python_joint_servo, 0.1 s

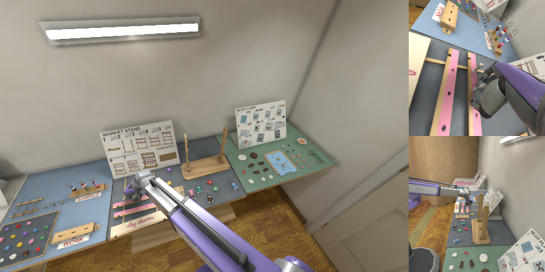R joints -48 75 170 23 -49 -42, 477 570 9, -5 -7 -100, 18 98 -8, 0, tips 17 38 102, 20 55 101, 7 32 70, -8 29 65, -17 31 57. Torso joints 689. Base. Camera 63 175 877, 74 2 -67, 2 -100 0
arm.servo_j([-0.846, 1.313, 0.170, 0.399, -0.856, -0.727])
arm.gripper.move(0.000)
arm.move_thumb(0.017, 0.038, 0.102)
arm.move_index(0.020, 0.055, 0.101)
arm.move_middle(0.007, 0.032, 0.070)
arm.move_ring(-0.008, 0.029, 0.065)
arm.move_little(-0.017, 0.031, 0.057)
torso.move(0.689)
base.move(0.000, 0.000, 0.000)

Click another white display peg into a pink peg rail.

arm.servo_j([-0.845, 1.329, 0.167, 0.393, -0.870, -0.719])
arm.move_thumb(0.017, 0.034, 0.103)
arm.move_index(0.019, 0.058, 0.102)
arm.move_ring(-0.008, 0.029, 0.064)
arm.move_little(-0.016, 0.031, 0.057)
